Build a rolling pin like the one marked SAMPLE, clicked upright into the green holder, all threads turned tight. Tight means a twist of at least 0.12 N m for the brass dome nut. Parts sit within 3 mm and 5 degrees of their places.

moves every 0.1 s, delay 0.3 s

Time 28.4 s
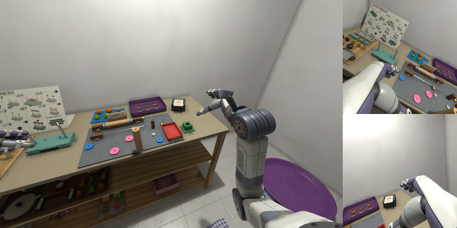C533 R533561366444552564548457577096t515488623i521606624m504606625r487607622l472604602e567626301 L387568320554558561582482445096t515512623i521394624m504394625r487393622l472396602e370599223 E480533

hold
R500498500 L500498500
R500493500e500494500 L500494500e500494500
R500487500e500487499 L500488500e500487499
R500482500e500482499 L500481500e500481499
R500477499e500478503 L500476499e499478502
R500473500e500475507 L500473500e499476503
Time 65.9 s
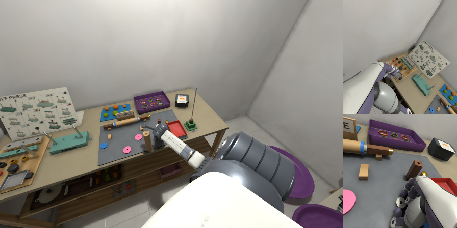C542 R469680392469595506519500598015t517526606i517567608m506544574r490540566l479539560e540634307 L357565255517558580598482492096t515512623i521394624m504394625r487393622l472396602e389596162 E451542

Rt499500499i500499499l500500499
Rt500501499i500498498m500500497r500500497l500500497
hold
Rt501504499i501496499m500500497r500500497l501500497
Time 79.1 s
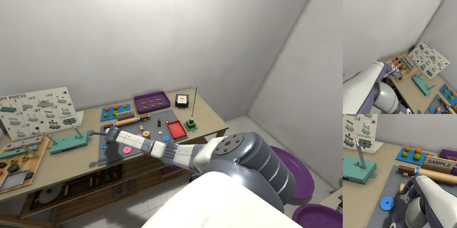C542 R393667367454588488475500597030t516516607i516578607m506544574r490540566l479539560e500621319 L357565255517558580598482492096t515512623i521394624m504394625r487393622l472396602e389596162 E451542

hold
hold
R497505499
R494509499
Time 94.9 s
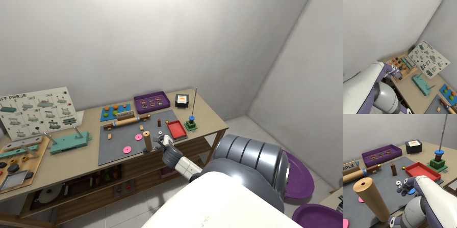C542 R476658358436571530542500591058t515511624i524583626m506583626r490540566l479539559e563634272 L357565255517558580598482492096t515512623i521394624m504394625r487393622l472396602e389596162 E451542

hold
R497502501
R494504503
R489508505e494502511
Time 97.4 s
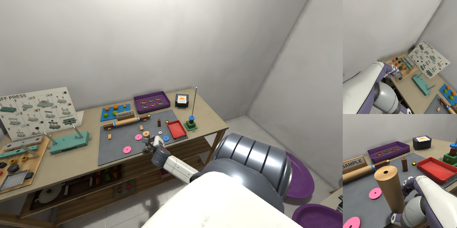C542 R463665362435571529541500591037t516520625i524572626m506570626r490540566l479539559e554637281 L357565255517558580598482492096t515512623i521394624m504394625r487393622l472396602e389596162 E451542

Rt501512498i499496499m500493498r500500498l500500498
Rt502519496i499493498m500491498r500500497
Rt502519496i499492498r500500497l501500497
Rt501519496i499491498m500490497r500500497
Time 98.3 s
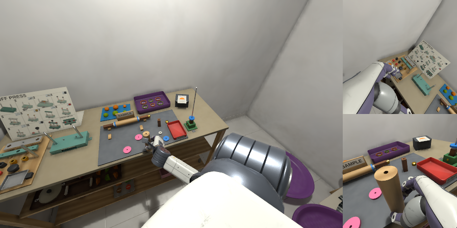C542 R463665362435571529541500591031t516521625i524567626m506567626r490540561l479540555e554637281 L357565255517558580598482492096t515512623i521394624m504394625r487393622l472396602e389596162 E451542

R500493500
R501486501
R505476504500501500500r499501499l500501498
R510469509e507497512
R518464516500501500500e512494519
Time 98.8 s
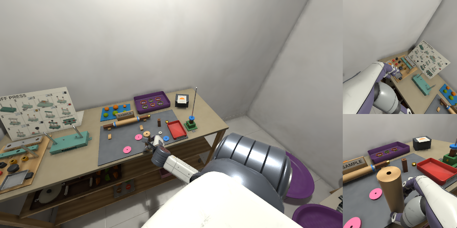C542 R463664362435571529541500591031t515521625i524567626m506567626r490541558l479541553e554637281 L357565255517558580598482492096t515512623i521394624m504394625r487393622l472396602e389596162 E451542

R524462521500502500500t502519495r500501499e515493521
R529460524500503500500e516491523
R529460524e516490524
R529460525500502500500e516488524
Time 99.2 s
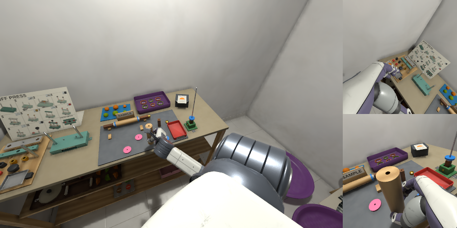C542 R467652366436571530542500591031t515521625i524567626m506567626r490542557l478542551e557636286 L357565255517558580598482492096t515512623i521394624m504394625r487393622l472396602e389596162 E451542

R529460525500503500500e515487525
R530459525500503500500e514486525
R529461524500502500500e513486524
R530460525500503500500e512485525
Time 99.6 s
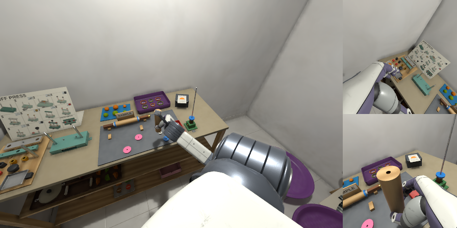C542 R481633378437571532546500589031t516521624i524567626m506567626r490542556l478542551e564631296 L357565255517558580598482492096t515512623i521394624m504394625r487393622l472396602e389596162 E451542

R530460525500503500500e510484525
R529459525500503500500e509482524
R529460525500503500500e508482524
R529460525e507481524
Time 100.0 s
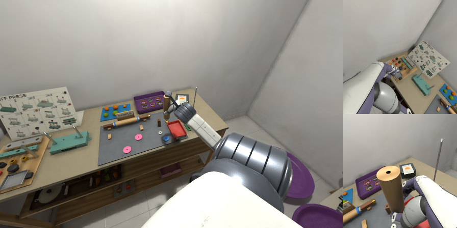C542 R494616389438571535549500587031t516521624i524567626m506567626r490542556l478542551e569625306 L357565255517558580598482492096t515512623i521394624m504394625r487393622l472396602e389596162 E451542

R530460525500502500500e507481524
R530459525500503500500e506479523
R530460525500503500500e505478523
R530460525501503500500e505476522
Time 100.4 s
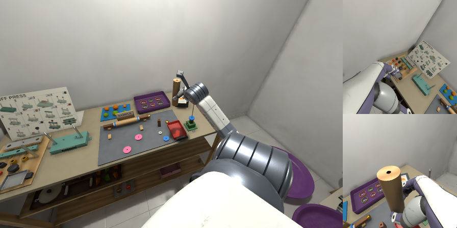C542 R506599400439571536552500586031t516521624i524567626m506567626r490542556l478542551e573617317 L357565255517558580598482492096t515512623i521394624m504394625r487393622l472396602e389596162 E451542

R530462525501503500500
R531469526
R531479526500502500500
R527490523
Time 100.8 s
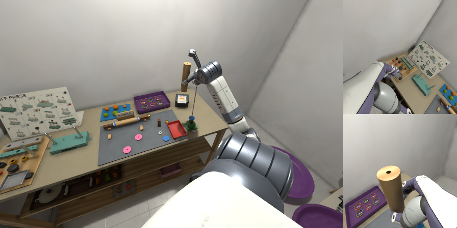C542 R519582410441571539555500583031t516521624i524567626m506567626r490542556l478542551e575608327 L357565255517558580598482492096t515512623i521394624m504394625r487393622l472396602e389596162 E451542

R522497519
R513500511
hold
R500500500
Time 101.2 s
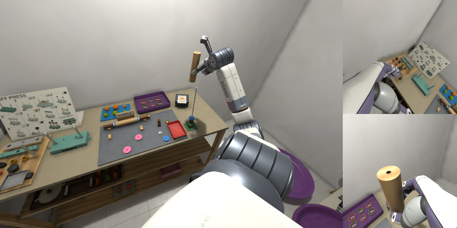C542 R531574421441571540557501582031t516521624i524567626m506567626r490542556l478542551e576601332 L357565255517558580598482492096t515512623i521394624m504394625r487393622l472396602e389596162 E451542

hold
R500500499
R501500497
R502501494500500499500
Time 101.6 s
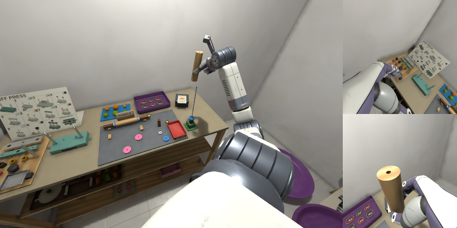C542 R534574423442570540557500582031t516521624i524567626m506567626r490542556l478542551e577601332 L357565255517558580598482492096t515512623i521394624m504394625r487393622l472396602e389596162 E451542

R503503488499500498500
R503505483499500497500t503519496i499491497m499490496r500501500
R503506482500500497500e505507489
R503507484500500497500
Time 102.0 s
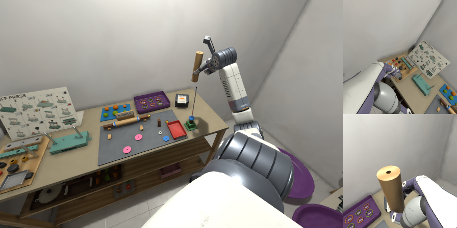C542 R534575421442571540557500582031t516521624i524567626m506567626r490542556l478542551e577601331 L357565255517558580598482492096t515512623i521394624m504394625r487393622l472396602e389596162 E451542

R503508488
R502508494
R500507498
R499507500t500519496
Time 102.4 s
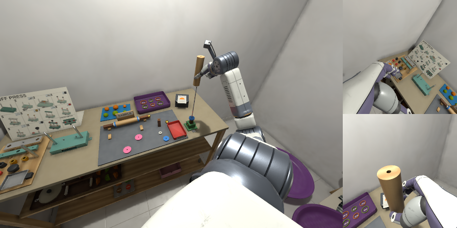C542 R536578414446574540557498582031t517521624i524567625m506566625r490543556l478542551e578604327 L357565255517558580598482492096t515512623i521394624m504394625r487393622l472396602e389596162 E451542

R500505500
R500502500
hold
R500500500
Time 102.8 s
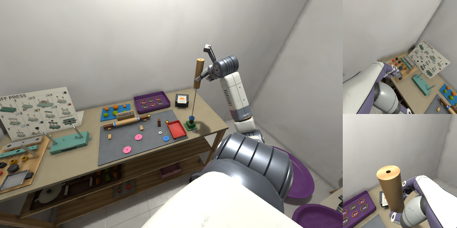C542 R536581413446574540557498582031t517521624i524567625m506566625r490543556l478542551e578607325 L357565255517558580598482492096t515512623i521394624m504394625r487393622l472396602e389596162 E451542

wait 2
R500501500
R500502499
R500503499
R500503500
hold
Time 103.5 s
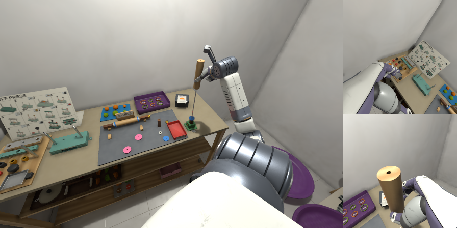C542 R536582413446574540557498582031t516521625i524567625m506566625r490543556l478542551e578608324 L357565255517558580598482492096t515512623i521394624m504394625r487393622l472396602e389596162 E451542

hold
hold
R500504499
R500510499
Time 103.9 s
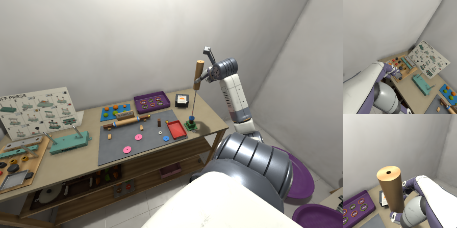C542 R536583413446574540557498582031t516521625i524567625m506566625r490543556l478542551e578608324 L357565255517558580598482492096t515512623i521394624m504394625r487393622l472396602e389596162 E451542

R500519500
R500526500
R500533500
R500536500e499515479
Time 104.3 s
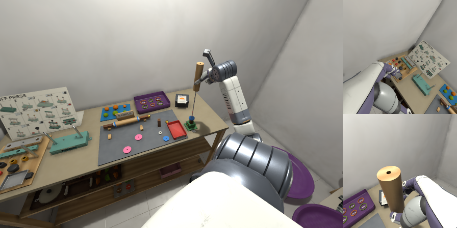C542 R536586413446574540557498582031t516521625i524567625m506566625r490543556l478542551e577610322 L357565255517558580598482492096t515512623i521394624m504394625r487393622l472396602e389596162 E451542

R500537500
R500538499
R500538499
R500538500
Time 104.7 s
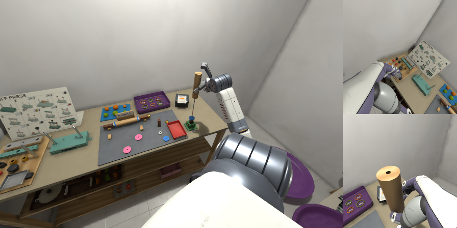C542 R536600413446574540557498582031t516521625i524567625m506566625r490543556l478542551e576616315 L357565255517558580598482492096t515512623i521394624m504394625r487393622l472396602e389596162 E451542

R500537500
R500537500
R500537499e497508484
R500538499
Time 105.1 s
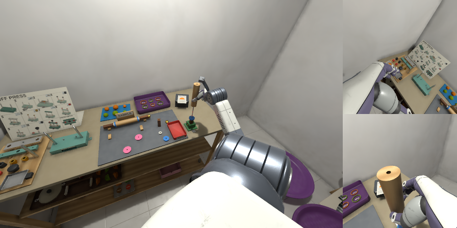C542 R536617413445574540557498582031t516521625i524567625m506566625r490543556l478542551e574622306 L357565255517558580598482492096t515512623i521394624m504394625r487393622l472396602e389596162 E451542

R500535500
R500530500
R500523500t500519496
R500517499
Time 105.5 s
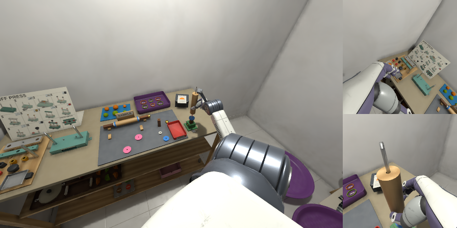C542 R536633413446574540557498582031t516521625i524567625m506566625r490543556l478542551e572626299 L357565255517558580598482492096t515512623i521394624m504394625r487393622l472396602e389596162 E451542

R500509500
R500505500
R500502500
Rt500515497i499494499m500493498
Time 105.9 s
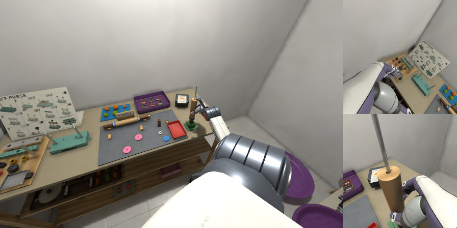C542 R536642413446574540557498582031t516521625i524567625m506566625r490543556l478542551e569629296 L357565255517558580598482492096t515512623i521394624m504394625r487393622l472396602e389596162 E451542

Rt500505499i500498499m500498499
Rt500499500i500501500m500501500
Rt500497500i500503500m500503500
Rt500495500i500505500m500505500
